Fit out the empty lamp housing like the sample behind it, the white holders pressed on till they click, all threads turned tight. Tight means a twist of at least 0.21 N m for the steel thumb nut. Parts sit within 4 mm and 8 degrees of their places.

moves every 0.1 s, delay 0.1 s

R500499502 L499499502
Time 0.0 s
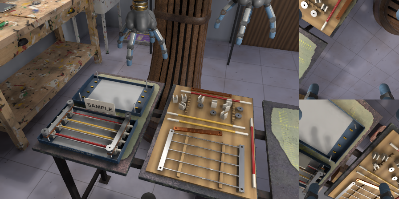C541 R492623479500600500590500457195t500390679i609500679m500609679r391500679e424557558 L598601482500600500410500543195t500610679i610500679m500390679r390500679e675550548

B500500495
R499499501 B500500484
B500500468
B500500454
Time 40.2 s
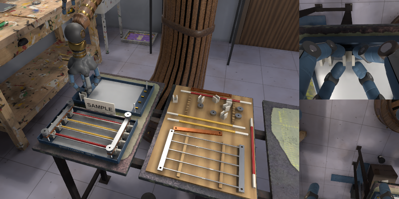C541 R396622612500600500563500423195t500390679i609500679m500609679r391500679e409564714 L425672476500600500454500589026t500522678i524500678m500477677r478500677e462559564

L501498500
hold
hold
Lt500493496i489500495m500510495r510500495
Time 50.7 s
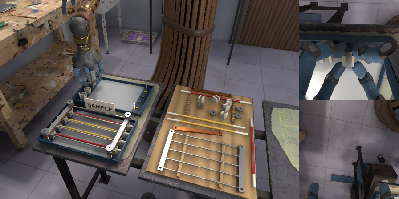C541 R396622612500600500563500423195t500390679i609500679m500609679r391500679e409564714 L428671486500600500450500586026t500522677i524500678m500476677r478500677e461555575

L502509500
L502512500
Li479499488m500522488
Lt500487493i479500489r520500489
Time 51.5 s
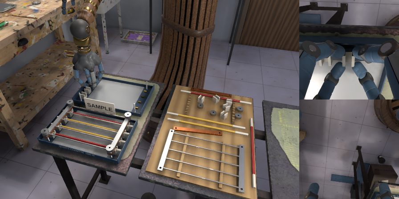C541 R396623612500600500563500423195t500390679i609500679m500609679r391500679e409564714 L428673486500600500450500586026t500522677i523500677m500476677r478500677e461557574

Lt500485492
hold
L502498500t500489494i482500491m500518491r517500491
Lt500496498i494500497m500506497r506500497
L502499500t500501500i501500500m500499500r499500500
Lt500501500m500499500r499500500
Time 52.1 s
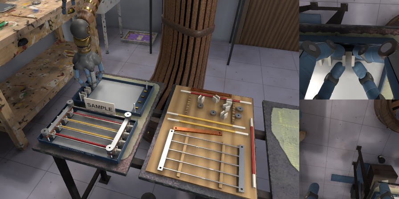C541 R396622612500600500563500423195t500390679i609500679m500609679r391500679e409564714 L428672486500600500450500586029t500523678i525500678m500475678r477500678e462556575

L502497500t500501500i501500500m500498500r498500500
L501494500t500502499i501500499r498500499
L501490500t500502499i502500499m500498499e497493500
L501482500m500499500r498500500e495488501
L501475500t500502501r497500501
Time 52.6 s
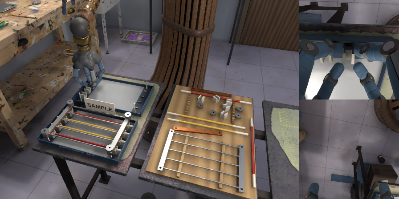C541 R396622612500600500563500423195t500390679i609500679m500609679r391500679e409564714 L428670486500600500450500586033t500526677i527500677m500473678r475500677e461555575

L501472500t500503501i501500501m500498501r497500501
L503474499t500503501i502500501r497500501
L506480498500498500500m500498501
L511487496500497500500i501500501r498500501
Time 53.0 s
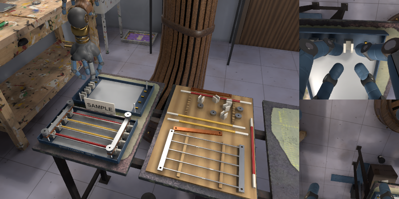C541 R396622612500600500563500423195t500390679i609500679m500609679r391500679e409564714 L428659486500600500450500586038t500529678i529500678m500471678r472500678e459549578

L520494493501496500500
L529498489501496500500e498498493
L541500485500496500500e499501493
L549499482500496500500e500504492
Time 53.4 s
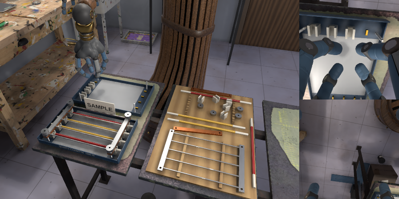C541 R396622612500600500563500423195t500390679i609500679m500609679r391500679e409564714 L436656484500600500445500583039t500530678i530500679m500470679r470500678e459547578

L555499480500494499500e499504487
L557500479500491499500
L558500479500490500500
L558500479500490500500
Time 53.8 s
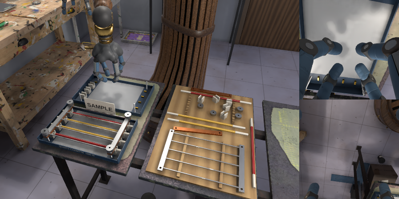C541 R396622612500600500563500423195t500390679i609500679m500609679r391500679e409564714 L459656475500600500437500578040t500530678i530500679m500470679r470500678e458548573

L558500479500490499500e500507473
L559500479500490499500e500506469
L558499479500487500500
L558499479500485500500
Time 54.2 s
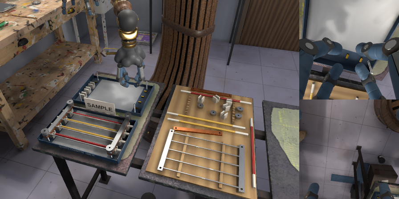C541 R396622612500600500563500423195t500390679i609500679m500609679r391500679e409564714 L484656466500600500426500568040t500530678i530500679m500470679r470500678e458552561

L558500479500484499500
L558500480500484499500
L558500480500484500500e508505455
L558499479500484500500
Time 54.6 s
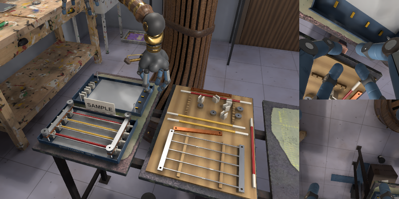C541 R396622612500600500563500423195t500390679i609500679m500609679r391500679e409564715 L509656458500600500412500548040t500530678i530500679m500470679r470500678e461556545

L557500479500486500500
L558500479500488500500
L558500479500490499500
L557500479499490499500e524508454
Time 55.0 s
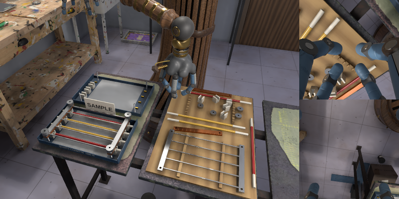C541 R396622612500600500563500423195t500390679i609500679m500609679r391500679e409564715 L534656449500600500404499528040t500530678i530500679m500470679r470500678e467559523

L558501480499490500500
L558502479499491500500
L555505480500493500500
L551507482500495500500
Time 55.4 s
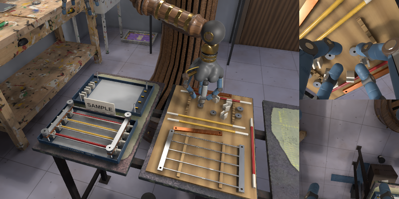C541 R396622612500600500563500423195t500390679i609500679m500609679r391500679e410564715 L559656440500600500401500514040t500530678i530500679m500470679r470500678e480563503

L543508484499496500500e529508471
L534508488499497499500e523505478
L523505492499497499500
L514503496499497500500
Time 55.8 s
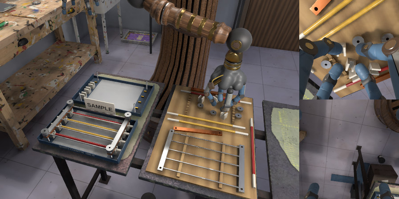C541 R396622612500600500563500423195t500390679i609500679m500609679r391500679e410564715 L578660433500600501400500507040t500530678i530500679m500470679r470500679e493567489

L507501498499498500500
hold
hold
hold
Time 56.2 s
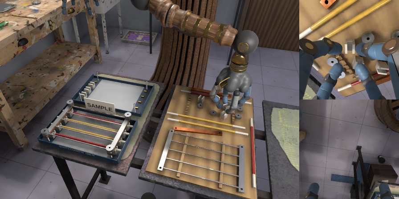C541 R396622612500600500563500423195t500390679i609500679m500609679r391500679e410564715 L581661432500600500400500504040t500530678i530500679m500470679r470500679e496568486

hold
hold
L500500501
hold
hold
